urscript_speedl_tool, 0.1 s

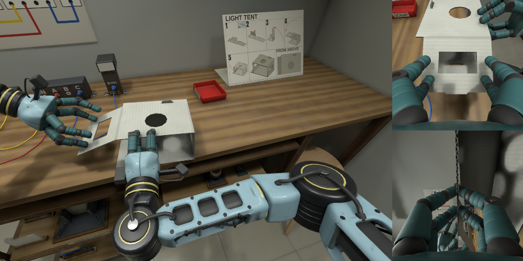R -124 308 306, -17 0 99, -5 100 -1, 0, tips 19 -6 130, 19 7 130, -19 7 130, -19 -6 130. L -277 308 343, 82 56 14, 17 0 -99, 83, tips 19 50 131, 19 -50 131, -19 -49 131, -19 49 131. Base. Head 13 43. Camera 427, 0 69 72, 100 0 0

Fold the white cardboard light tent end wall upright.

speedl(in_tool([0.000, 0.000, 0.000, 0.00, 0.00, 0.00]), a=5) # right
rq_move(255) # right
set_thumb([0.000, 0.000, 0.000]) # right
set_index([0.000, 0.000, 0.000]) # right
set_middle([0.000, 0.000, 0.000]) # right
set_ring([0.000, 0.000, 0.000]) # right
speedl(in_tool([-0.061, 0.003, 0.110, -0.01, 0.28, -0.01]), a=5) # left
rq_move(59) # left
set_thumb([0.000, 0.000, 0.000]) # left
set_index([0.000, 0.000, 0.000]) # left
set_middle([0.000, -0.012, 0.003]) # left
set_ring([0.000, 0.000, 0.000]) # left
set_base([0.000, 0.000, 0.00])
set_head([0.00, 0.00])
